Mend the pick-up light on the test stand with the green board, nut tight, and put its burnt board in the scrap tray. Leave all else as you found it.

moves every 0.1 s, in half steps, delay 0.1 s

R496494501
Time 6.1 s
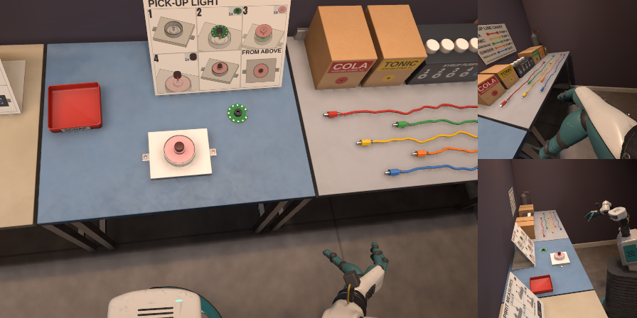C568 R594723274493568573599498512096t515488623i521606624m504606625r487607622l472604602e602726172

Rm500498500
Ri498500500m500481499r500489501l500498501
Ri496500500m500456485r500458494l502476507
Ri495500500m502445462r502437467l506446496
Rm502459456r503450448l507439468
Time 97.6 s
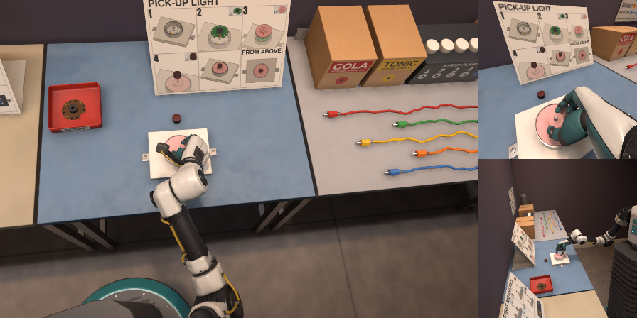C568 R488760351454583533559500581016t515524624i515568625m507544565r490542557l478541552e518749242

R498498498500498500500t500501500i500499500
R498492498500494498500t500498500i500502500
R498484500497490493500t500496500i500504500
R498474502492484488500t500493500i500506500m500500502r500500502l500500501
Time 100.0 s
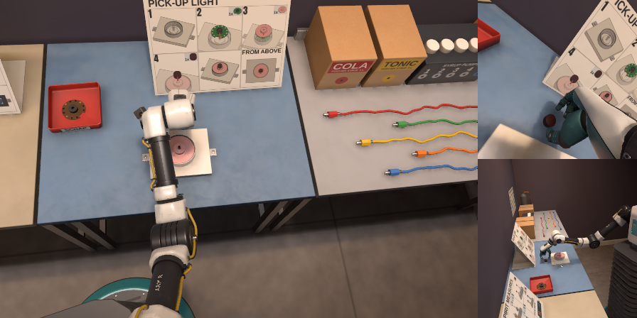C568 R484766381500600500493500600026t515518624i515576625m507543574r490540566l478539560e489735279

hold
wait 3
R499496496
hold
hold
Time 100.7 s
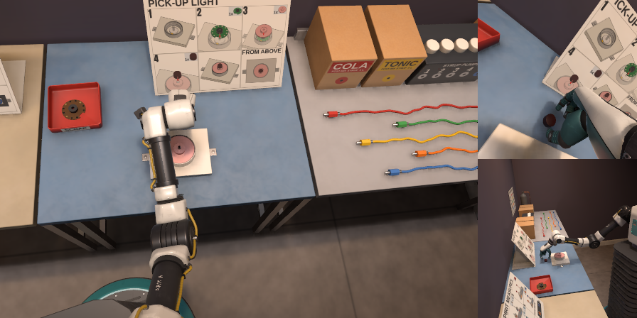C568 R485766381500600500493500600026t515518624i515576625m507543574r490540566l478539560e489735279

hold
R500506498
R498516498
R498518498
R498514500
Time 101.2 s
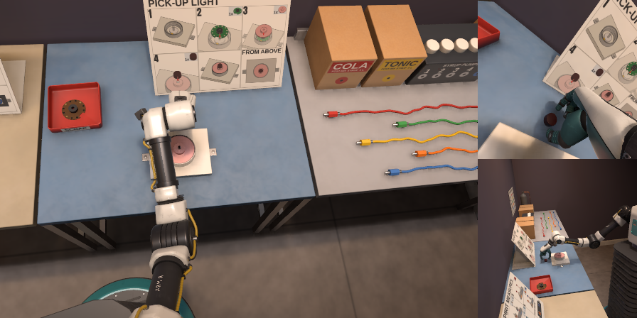C568 R485769381500600499493500600026t515518624i515576625m507543574r490540566l478539560e489736278

R498508498
R498504498
R498498498502500498500
hold
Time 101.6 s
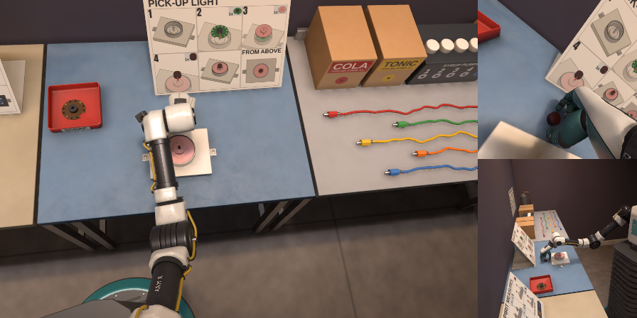C568 R485771381500600500493500600026t515518624i515576625m507543574r490540566l478539560e489736278

hold
hold
Rt500505500i500495500
hold
Rt500505500i500495500
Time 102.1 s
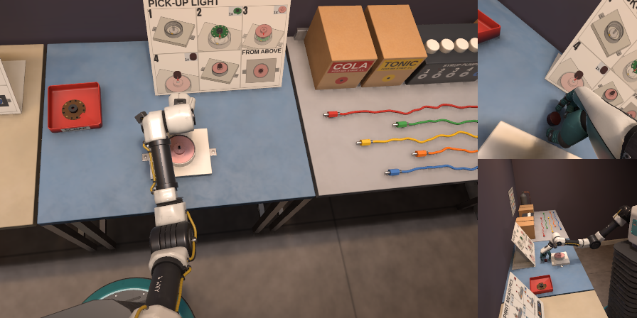C568 R485771381500600500493500600023t515521624i515573625m507543574r490540566l478539560e489736278

Rt500504500i500494500
Rt500504500
Rt500504500i500494500
Rt500505500i500494500
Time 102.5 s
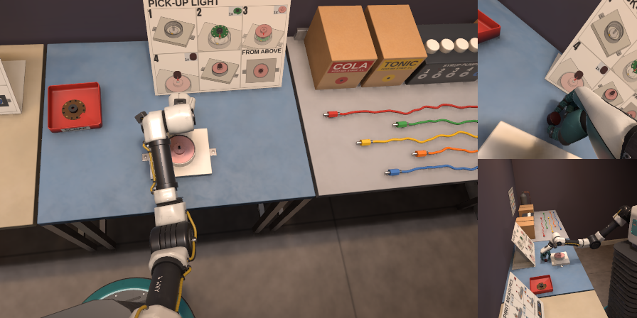C568 R485771381500600500493500600014t515526625i515567626m507543574r490540566l478539560e489736278

Rt500505500i501494500
Rt500504499i501496499m499500499
Rt501508497i502492497m500500497r500501498l501501498
Rt501512496i501488496r500500497
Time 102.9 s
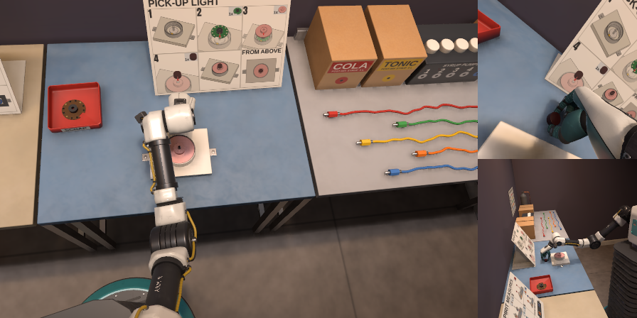C568 R485771381500600500493500600012t515527625i516565626m506544573r490540566l478539559e489736278

Ri501489497m500500497r500500497l501501497
R498492498500496500500i501489497m500500497r500500497
R498484498500490500500m500500497r500500497l500500498
R500464490500484500500m500500497r500500497l500500498
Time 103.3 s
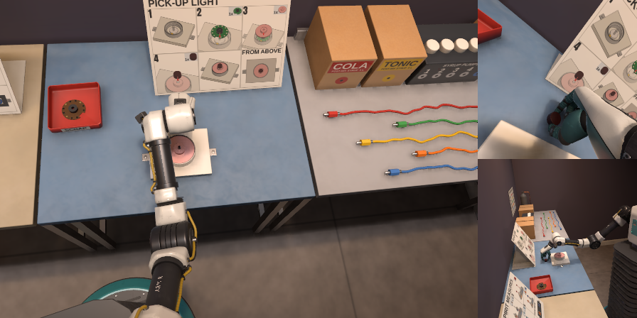C568 R485771381500600500491500600011t515528624i515564625m507544570r490540562l479540556e489736278

R503440478500478500500
R504434460500474500500m500500497r500501497l500501498
R506442442500470500500
R507458428500468502500m500500497r500501497l500501498
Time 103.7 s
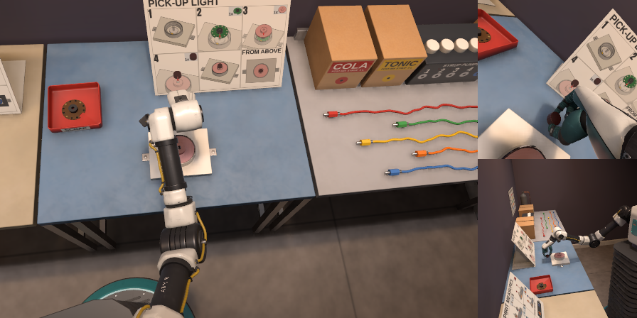C568 R485759375501600501475499597011t515528624i515564625m507544567r490541559l478541554e495736277

R509466420498466502500
R509474420498468500500m500501498r500501498l500501498
R507478426498472500500
R505486438498478502500
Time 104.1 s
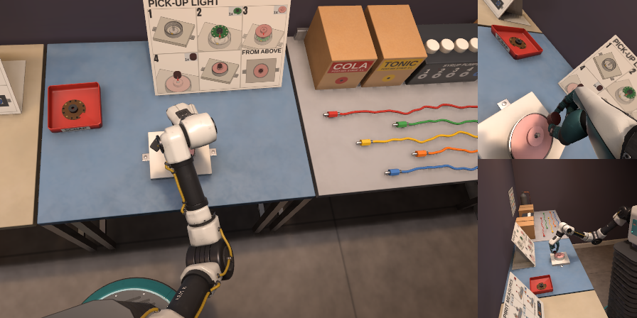C568 R488752357501600501450500587011t515528624i515564625m507545564r490542556l478542551e516738266

R501496455498486502500
R499502473498492502500
R501504488
R499502496
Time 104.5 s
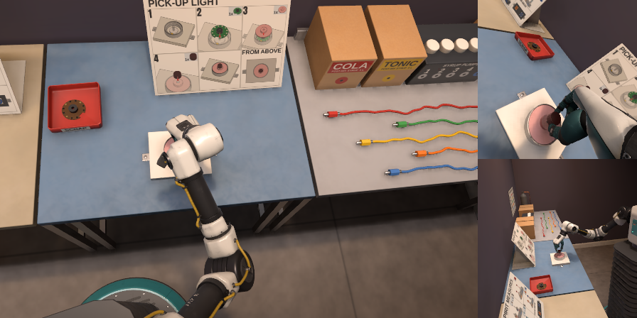C568 R488753351500600500444500583011t515528624i515564625m507545564r490542556l478542551e523736262

R498502498
hold
R498500500
hold
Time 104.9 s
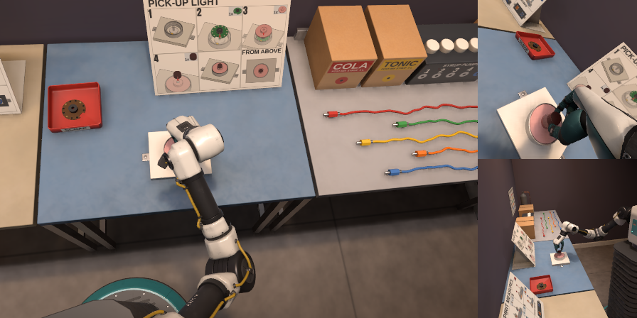C568 R488754351500600500444500583011t515528624i515564625m507545564r490542556l478542551e523737262

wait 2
R498498498
R500502498
R500504498
R500504498
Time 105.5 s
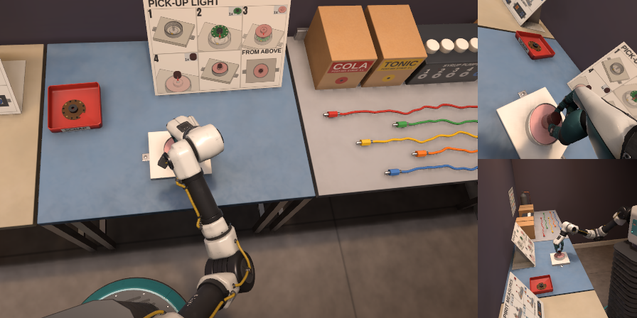C568 R488754351500600500444500583011t515528624i515564625m507545564r490542556l478542551e523737261

R498504498
R498506498
R498506498
R498506498
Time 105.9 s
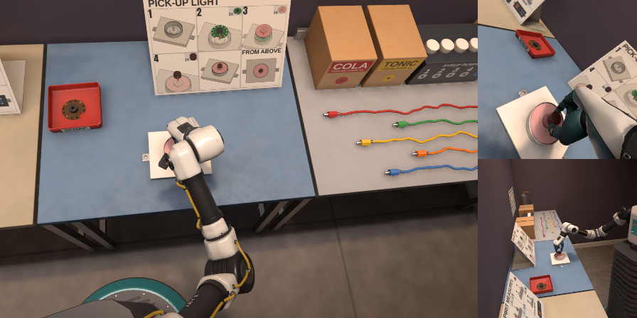C568 R489756351500600500444500583011t515528624i515565625m507545564r490542556l478542551e523737261

R498504498
hold
hold
R499502496500516500500t502514497i503483495m500500499r499501500
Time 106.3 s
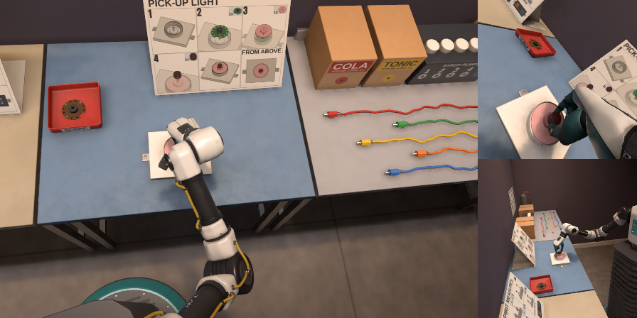C568 R488757351500600500444500583011t515529624i515565625m507545564r490542556l478542551e522738261

R497502493500536500500t502516496i503482494
R497504493500562500500
R497504495498584500500
R499502496498596500500
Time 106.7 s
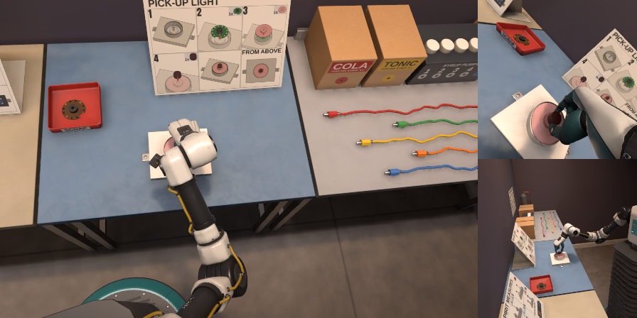C568 R488757351499600501467499594010t514529624i515564625m507545563r490543556l478542551e517742258

R499502496498598500500
R497502495498598498500
R497502495498600498500
R497502495498598498500
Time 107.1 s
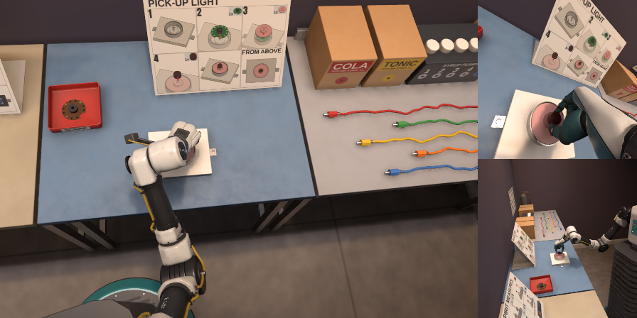C568 R488757351499600501545500589010t514529624i515565625m507545563r489543556l478542551e487749261

R499502496498598500500
R498502498498598500500
R496502497498592498500
R497502495498558498500t504516496
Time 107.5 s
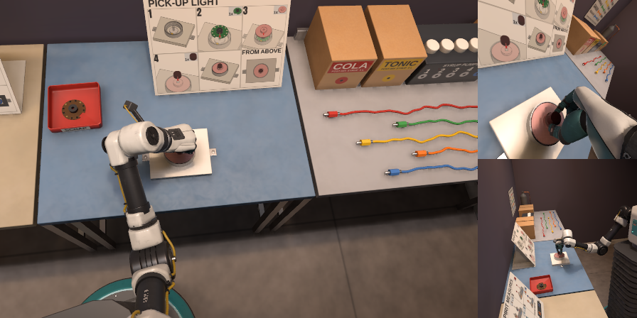C568 R489757351499600501590500544011t514529624i515564625m507545563r489543556l478542551e476744268

hold
R499500496500504500500
hold
R498496498
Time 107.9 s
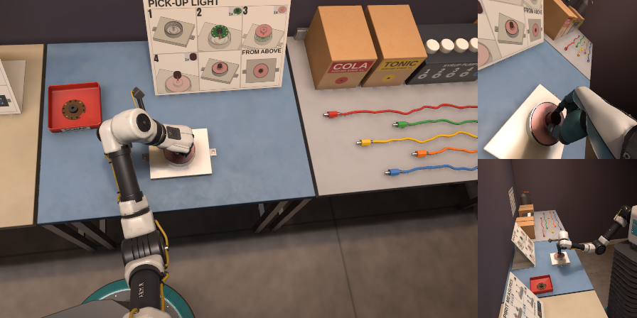C568 R488757351500600501598500520011t516528624i515564625m507545563r489543556l478542551e472740272

hold
hold
hold
R498496498
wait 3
Rt502516495i503484495
R498498498500496500500t501508498i501492498
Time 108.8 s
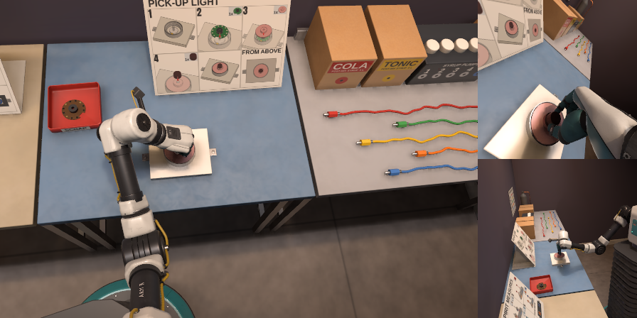C568 R488757351500600500598500520011t516528624i515564625m507545563r489543556l478542551e472740272

R498500498500490500500t500499500i499500500
R498502498500474500500t500497500i500502500
R498502498500452500500t500496500i500504500
R498500498500424500500t500496500i500504500
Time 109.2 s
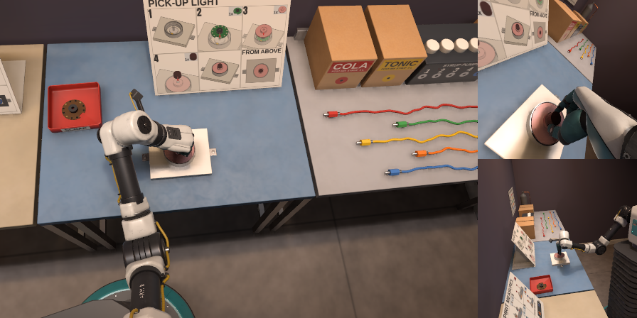C568 R488757351500600500595500530014t516527624i515566626m507545563r489543556l478542551e473742271

R498496498500402500500
R501494496502394500500m500499503r500499502l500499502
R500496498502390500500m500499506r501497504l500499503
R498496498500392500500r500498506l501498505
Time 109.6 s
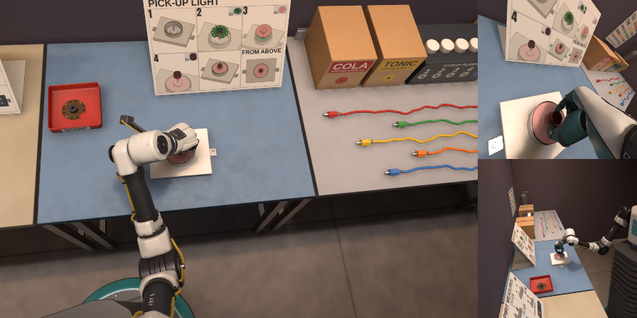C568 R488758351500600500557500582019t516523624i515570626m507544563r490542557l478542552e485748262

R498496498500396500500t499500500m500500506r500499504l501499503
R496496497500400502500m500500503
R496496497500400502500r500500502l500500502
R498494498500400502500m499500502
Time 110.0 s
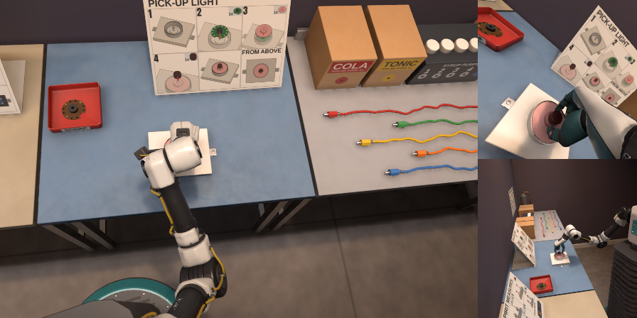C568 R488758351501600500481501598019t515523624i515570626m507543570r490540562l478540556e511745258

R500496498500400502500r500500502
R500496500499402504500m500500502r500500502l500500501
R500494500499400504500m500500502r500500502
R500494500500400502500m500500502l501500501
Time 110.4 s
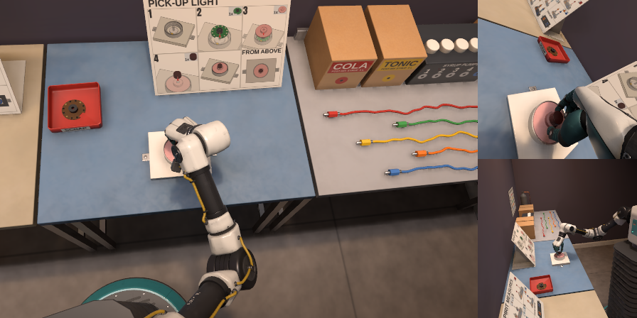C568 R488758351501600500414501551019t515523624i515570626m506543572r490540565l478540558e523732268

R498496500500396500500
R496496497500406500500
R496494497498444500500l500499501
R499494496498480500500
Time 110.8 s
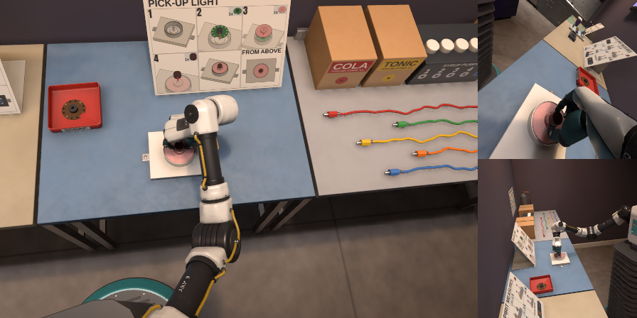C568 R488758351500600501401500484019t515523624i515570626m506543574r490540566l479540559e510726282

hold
hold
hold
hold
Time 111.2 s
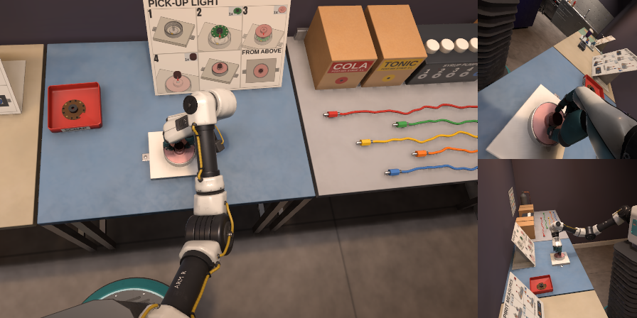C568 R488757351500600500402500480019t515523624i515570626m506543574r490540566l478539560e510726282

hold
R498496500
hold
hold
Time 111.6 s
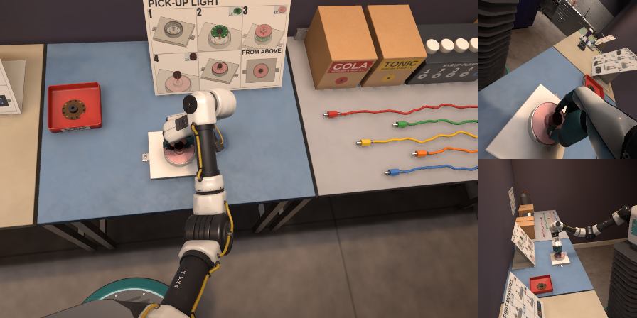C568 R488758351500600500402500480019t515523624i515570626m506543574r490540566l478539560e510725282

Rt500502500i500497500
Rt500505500i500494500
Rt500505500
Rt500505500i500494500
Rt500501500i500499500
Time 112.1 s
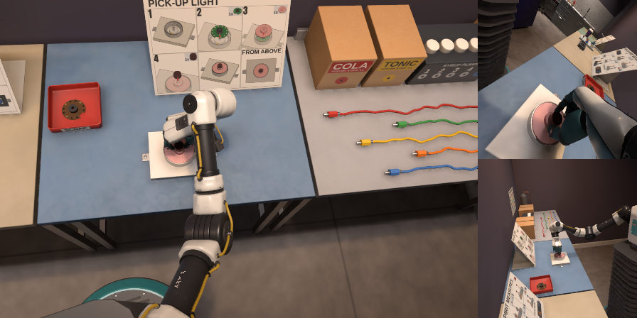C568 R488758351500600500402500480013t515527624i515566626m506543574r490540566l478539560e510725282

Rt501505499i501493498
Rt501511497i502487496m500500497r500500497l501500498
Rt502517495i503482494
Rm500500497r500500497l501501497
R499496496500518500500t501517495i503482494m500500497r500500497l501500497
R499494496500542500500m500500497l501500498
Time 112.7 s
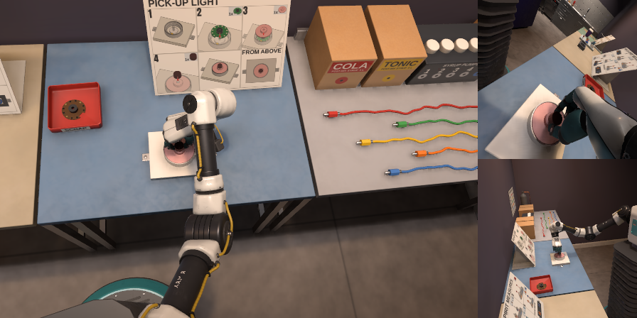C568 R488758351500600500401500485010t515528624i516564625m506543570r490540562l479540556e511726281

R499494496502568500500m500500497r500500497l500500498
R501494496502590500500
R501494496500602500500t504517495m500500497r500501497l500500498
R498494498500604500500
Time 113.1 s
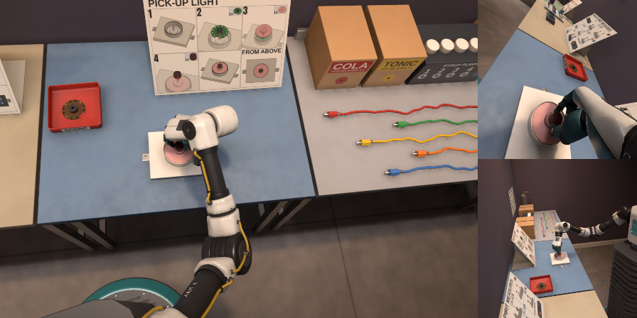C568 R488757351500600500407500537010t513529624i516565626m506543567r490540560l479540554e521730271

R498494498502600500500t505516495m500500497r500501498l500501498
R498494498502600500500
R498494498502602500500
R498494498500602498500i502482494m500501499r500501499l500501499
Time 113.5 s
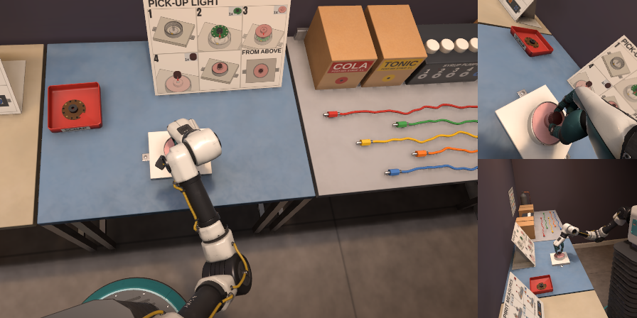C568 R488758351499600500466500594010t515529624i516565626m506543564r490541557l478541552e517742258

R499494496500604498500
R499494496500604498500
R499494496498606498500m500501499r499501499l500501499
R498494498498608498500
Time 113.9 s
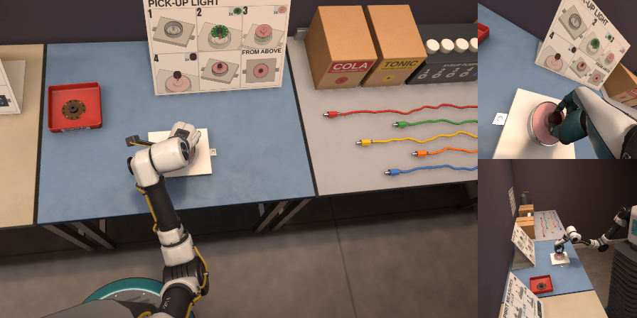C568 R488758351499600501533500594010t516529624i516565625m506544563r490542557l478541551e497749259

R496494497498610498500
R497494495498612498500
R497494495498608498500
R496492497498570498500
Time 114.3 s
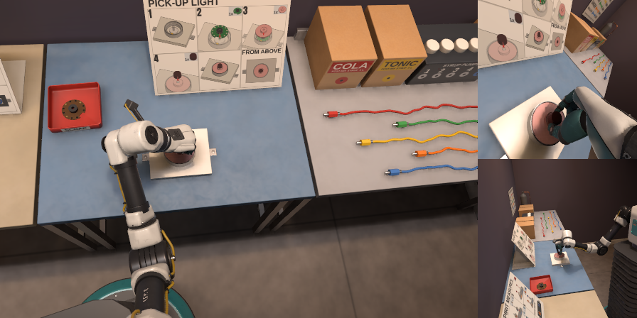C568 R488758351499600501591501540011t516529624i516564625m506545563r490542556l478542551e477745267

R496492497498526498500
hold
hold
R498496498
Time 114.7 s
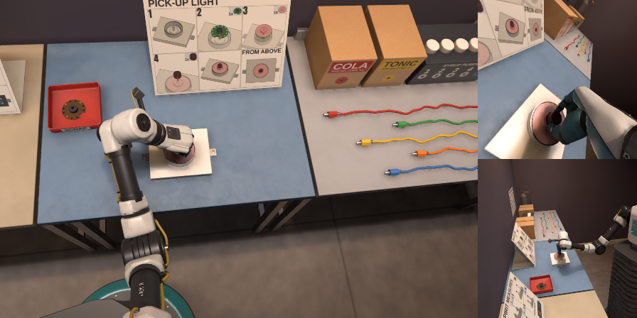C568 R488758351500600500598500520011t516529624i516564625m506545563r490542556l478542551e472740272

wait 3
R498494498500498500500t501514496i502484495r500501500
R497494495500490500500t500506498i501493498
R497494495502472500500t500499500i500501500r500499500
R499494496502452500500t500497500i500502500r500499500
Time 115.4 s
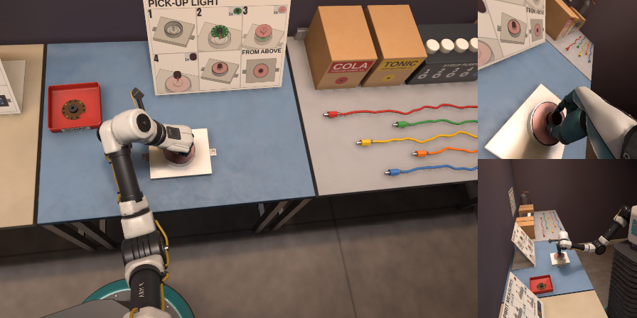C568 R488758351500600500596500526011t516529624i515566626m506545563r490543556l478542551e473742270

R498494498500426500500t500495500i501503500
R498496498500402500500i501503500
R500498498500392500500i500502500
R500498498500390500500t500499500m500499502r500500502l500499501
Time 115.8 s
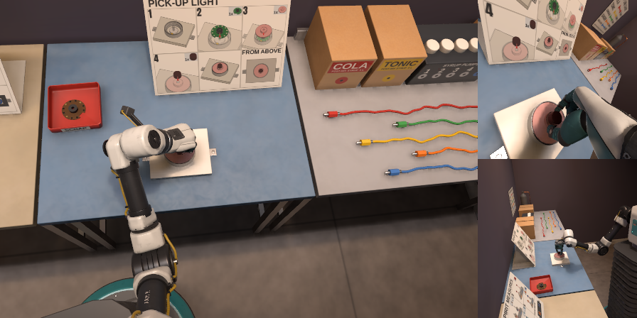C568 R488757351500600500564500577018t516524624i516570626m506545563r490542556l478542551e485748262

R498496498500396500500t499499501m500499506r500499504l500499503
R498496498500398500500m500498507r500497504l501498506
R496496497500398502500t499500500m500499507r500499506l501499503
R496496497499400504500m500500502l500500502
